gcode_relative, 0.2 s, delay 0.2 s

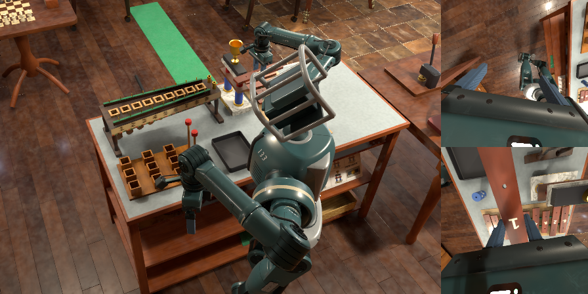R 163 -645 303, 0 0 -100, 62 -78 0, 39. L 293 297 511, 0 0 -100, 0 -100 0, 110. Base. Camera 151 1084 1577, 7 -70 -71, -99 -12 2

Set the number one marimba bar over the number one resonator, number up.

T1 G91 G1 X0.0 Y0.0 Z0.0 A0.0 B0.0 C0.0 S30.8
M100 (base) 14.2 14.1 1.1
